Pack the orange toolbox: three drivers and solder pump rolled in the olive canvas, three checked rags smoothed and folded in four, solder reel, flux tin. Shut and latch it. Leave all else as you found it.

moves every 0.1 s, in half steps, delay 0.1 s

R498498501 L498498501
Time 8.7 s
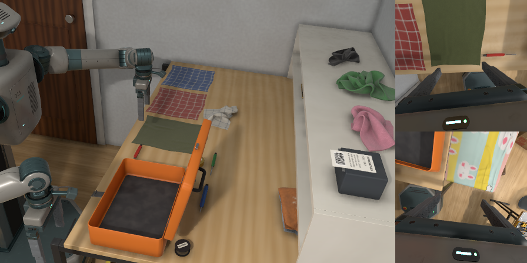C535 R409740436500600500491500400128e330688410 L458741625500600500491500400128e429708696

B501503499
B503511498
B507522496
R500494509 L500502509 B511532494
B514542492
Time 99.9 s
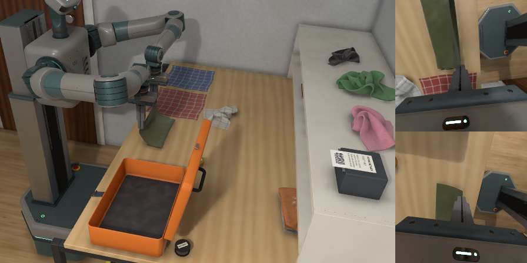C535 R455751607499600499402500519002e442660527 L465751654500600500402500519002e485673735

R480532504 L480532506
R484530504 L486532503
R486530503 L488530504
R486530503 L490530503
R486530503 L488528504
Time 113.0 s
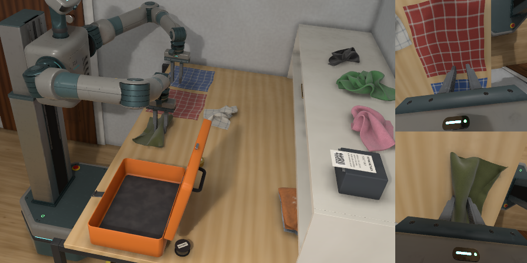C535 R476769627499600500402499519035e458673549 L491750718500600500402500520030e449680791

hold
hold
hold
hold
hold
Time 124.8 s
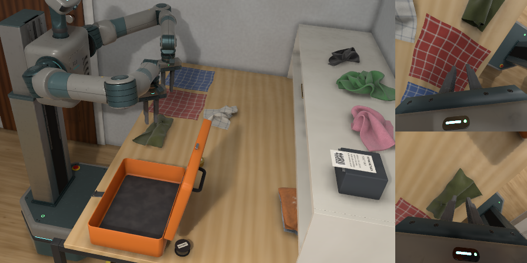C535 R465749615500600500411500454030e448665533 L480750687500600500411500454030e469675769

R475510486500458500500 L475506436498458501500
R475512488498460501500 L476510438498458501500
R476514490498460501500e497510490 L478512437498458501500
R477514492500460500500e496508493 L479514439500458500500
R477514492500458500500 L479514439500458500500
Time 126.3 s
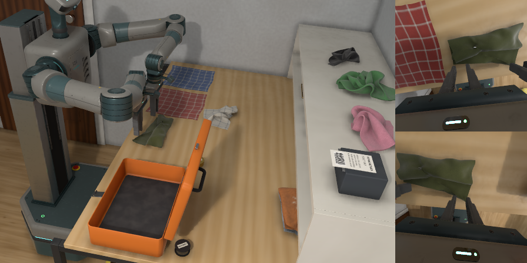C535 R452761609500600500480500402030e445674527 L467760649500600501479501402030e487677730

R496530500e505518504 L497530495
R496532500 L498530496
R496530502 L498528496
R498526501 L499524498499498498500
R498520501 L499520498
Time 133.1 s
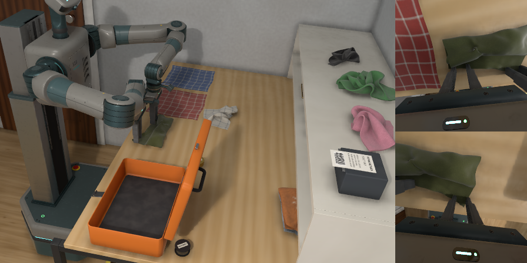C535 R451769609500600500481500402030e447680528 L467769648500600500481500402030e488683728

hold
hold
hold
hold
hold
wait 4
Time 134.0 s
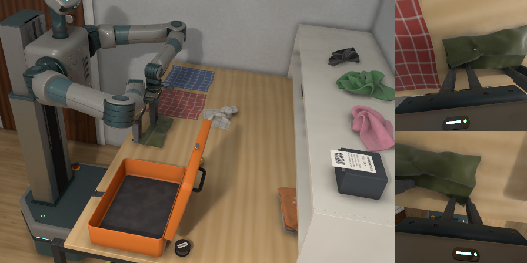C535 R451769609500600500481500402030e447680528 L467769648500600500481500402030e488683728

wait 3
L498500501
L498502501
R498502501 L498504501
hold
L498502501
L498502501
hold
hold
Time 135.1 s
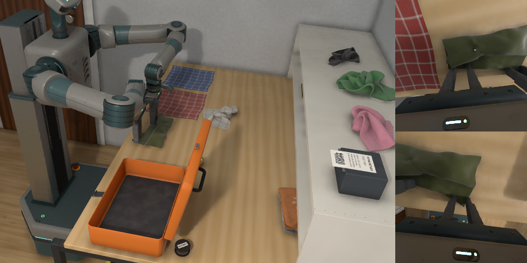C535 R451769609500600500481500402030e447680528 L467769648500600500481500402030e488684728

R497502499500500500490 L498502501500500500490
R497504499500500500490 L498502501500500500490
R498502501498500501490 L498502501500500500490
R499502498498500501490 L498502501500500500490
R499504498498500501491 L498502501500500500490
R499504498500500500495 L498502501500500500495
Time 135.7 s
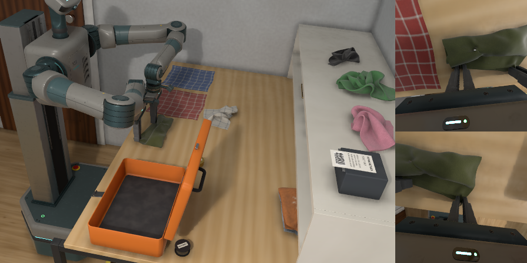C535 R452769610500600500481500402011e447680528 L467769648500600500481500402009e488684728

R499502498500500500495
R496502497
L499504503
R496504497
hold
hold
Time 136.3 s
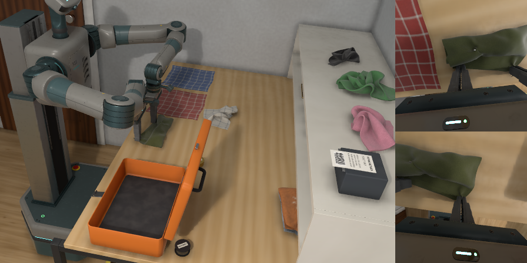C535 R452769610500600501481501402004e447680527 L467769648500600500481500402004e488684728

L500502500
hold
hold
L499504503
hold
R496502497
L499502503
R496504497
L499504503
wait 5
R496502497 L499502503
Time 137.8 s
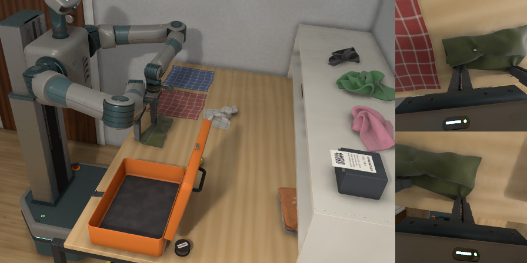C535 R452769610500600501481501402004e447680527 L467769648500600500481500402004e488684728

hold
R496504497 L499504503
hold
hold
hold
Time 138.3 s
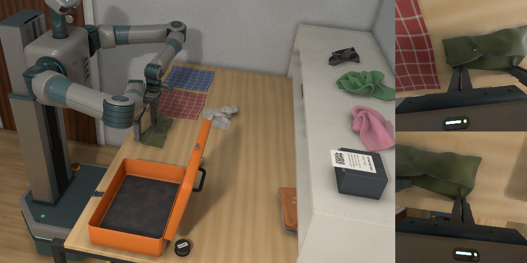C535 R452769610500600501481501402004e447680527 L467769648500600500481500402004e488684728

R496502497
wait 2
R496504497
L499502503
hold
L499504503
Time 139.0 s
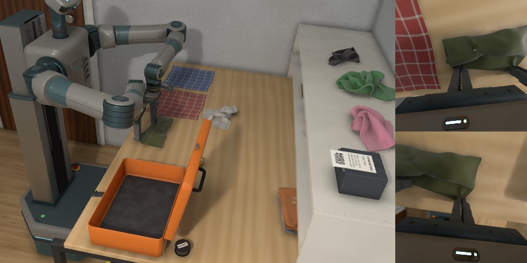C535 R452769610500600501481501402004e447680527 L467769648500600500481500402004e488684728

hold
R496502497
hold
R498504496
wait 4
R496502497
hold
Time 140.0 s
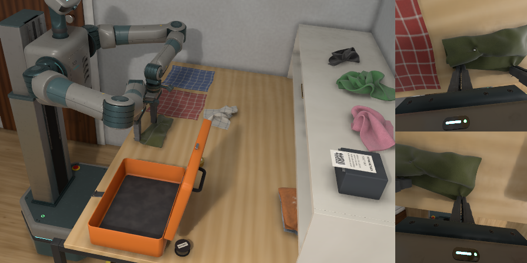C535 R452769610500600501481501402004e447680527 L467769648500600500481500402004e488684728

R496504497
hold
L499502503
hold
hold
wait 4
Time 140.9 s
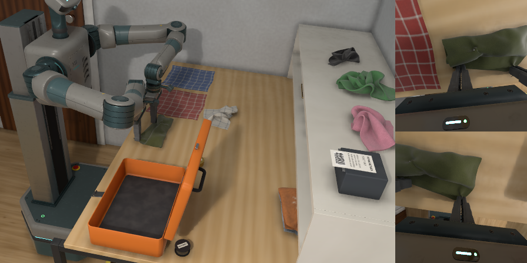C535 R452769610500600501481501402004e447680527 L467769648500600500481500402004e488684728

R498500496 L499500503
R498496496 L499496503
R500488496 L499488503
R501480497497500499500 L499478503
R503472496 L499470503
R504468498 L499468503503500501500
R504466498498502501500 L501466502
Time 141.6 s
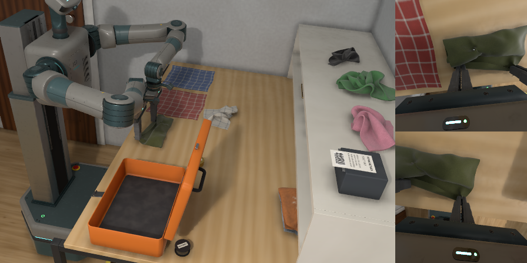C535 R452765609501600500481500402004e446677527 L467765648500600500481500402004e488681729

R505466497 L503466501
R509466495 L504466500
R513468495498500501500 L507468501
R518468495 L511468499
R520468496 L512468498
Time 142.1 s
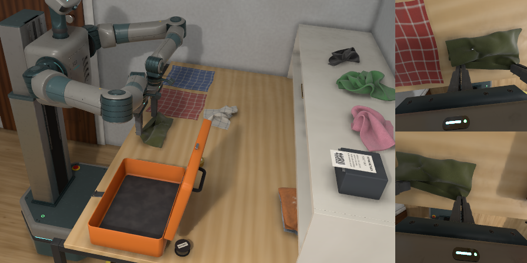C535 R455758608500600499480500402004e445673527 L468758648500600501480500402004e487677729

R520468494 L514468497
R521468493 L515468499
R522468495e495478498 L515468499
R522468495 L515468499
R522470495 L517470498
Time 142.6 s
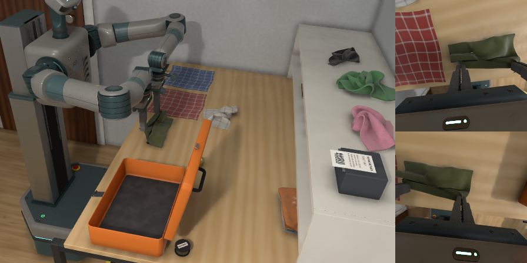C535 R460751607500600499480499402004e444668526 L472751647500600501480500402004e486673730

R522472495 L517472498
R525472496 L519472497
R527474495 L520474496
R528476494 L522476495
R528478494 L524478494
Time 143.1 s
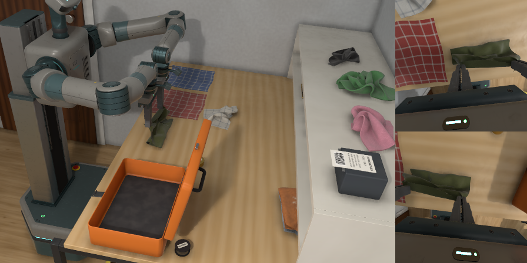C535 R465746606500600499480499402004e443665526 L476746647499600501481501402004e486670730

R530478493 L526478493
R528478494 L526478493
R528478494 L524478494e498486496
R525480496 L522480495
R519484497 L516486496
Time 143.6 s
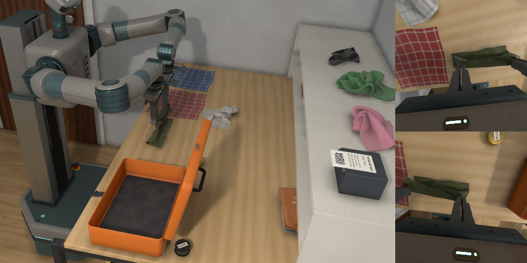C535 R472742605500600499480499402004e443664526 L481742645499600501481501402004e485667729

R512490498 L510490497
hold
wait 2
R498498501
hold
hold
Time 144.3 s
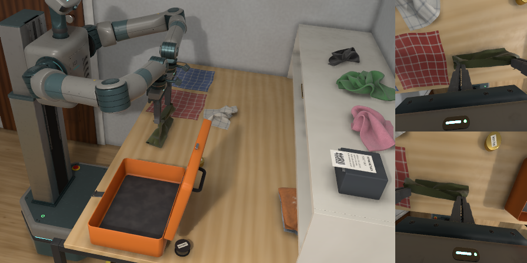C535 R474740604500600499480499402004e443664527 L483740645500600501481501402004e485667729

R500498500 L501498502
R501496502 L502496504
R505494504 L506494506
R508492507 L509492509
R512490509 L512490509
R515488510e508490514 L515490510
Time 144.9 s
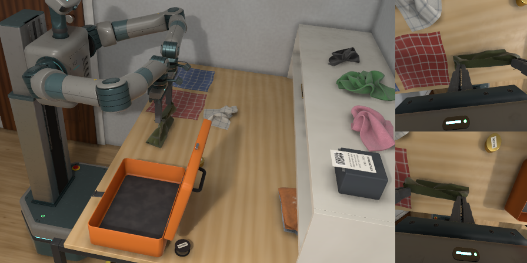C535 R476739605500600499480499402004e443663528 L485739646500600501481501402004e485666730

R515488510 L515488510
R515488510 L515488510
R515490510 L515488510499500498500
R515490510 L515488510
R515490508 L515490510
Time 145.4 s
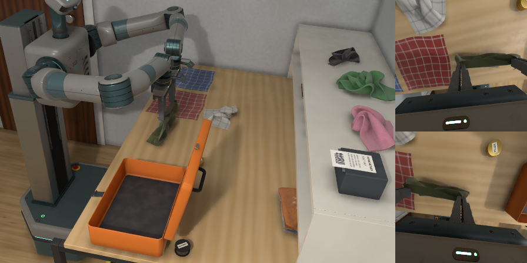C535 R480737607500600499480499402004e445661531 L489737648500600500480500402004e484666732

R517490507502498499500 L516490509
R518490504 L519492506
R522494502 L522494502
R522496499499500498500 L522496499
R524498498 L524498498
